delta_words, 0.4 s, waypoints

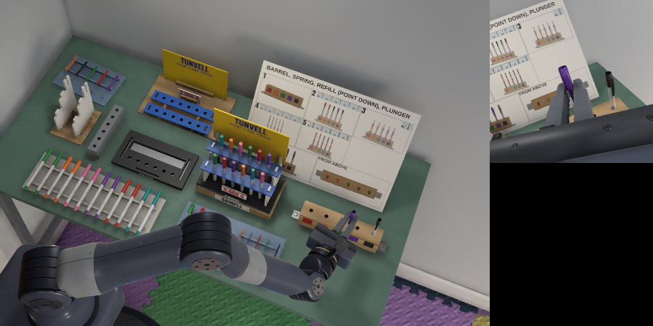R 318 1528 747, 55 15 82, 83 0 -55, 9. Base. Camera 1689, 3 86 51, 100 -4 0

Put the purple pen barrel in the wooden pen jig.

R right 35 down 4 away 25 tipaway 7 tipright 5 close 9 B500500500
